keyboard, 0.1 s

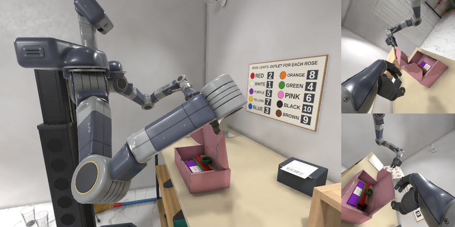R 135 154 530, 31 80 51, -12 -50 86, 33, tips 15 23 124, 24 71 125, 6 71 125, -10 40 67, -21 39 60. L 126 177 895, 32 88 -35, 2 36 93, 32, tips 15 -23 125, 24 -71 126, 6 -71 125, -10 -40 67, -22 -39 59. Base. Camera 414, 0 21 98, 100 2 0

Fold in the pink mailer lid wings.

R> d2 f2 s4 k2 q6 l1 L> a12 r1 s13 k2 e1 l1
